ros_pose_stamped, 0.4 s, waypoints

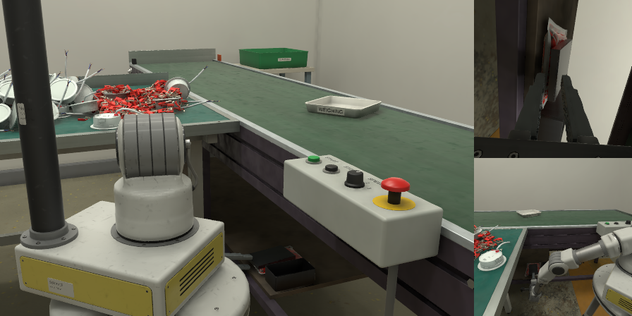R 623 74 29, 76 -60 -25, 19 -16 97, 22. Camera -644 -438 769, 88 38 -29, 39 -92 0
pose: {position: {x: 0.6234, y: 0.0742, z: 0.0290}, orientation: {x: 0.713, y: 0.342, z: 0.272, w: 0.549}}
gripper: {position: 0.0215}

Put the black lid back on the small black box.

pose: {position: {x: 0.6303, y: 0.0688, z: 0.0273}, orientation: {x: 0.711, y: 0.342, z: 0.275, w: 0.549}}
